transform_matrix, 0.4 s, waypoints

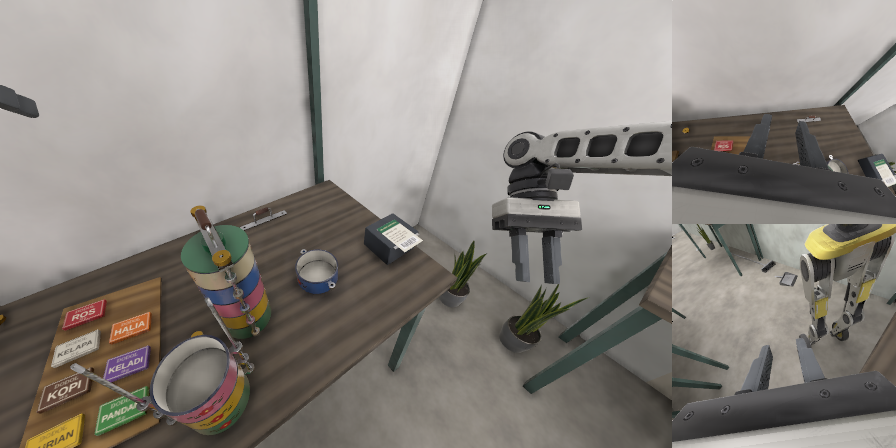R 343 -351 265, -77 14 -63, 18 98 0, 34. L 465 353 503, 81 14 -57, 18 -98 0, 34. Base. Head -5 42. Camera 123 -7 600, 74 -6 -67, -9 -100 0
right matrix: -0.615 0.176 -0.769 0.343 0.113 0.984 0.135 -0.351 0.780 -0.004 -0.625 0.265; gripper: 0.034
left matrix: 0.562 0.177 0.808 0.465 0.104 -0.984 0.143 0.353 0.821 0.004 -0.572 0.503; gripper: 0.034
base: 0.000 0.000 0.000
head: -0.087 0.734

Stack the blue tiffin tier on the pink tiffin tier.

right matrix: -0.518 0.579 -0.630 0.384 0.367 0.816 0.448 -0.366 0.773 0.001 -0.635 0.241
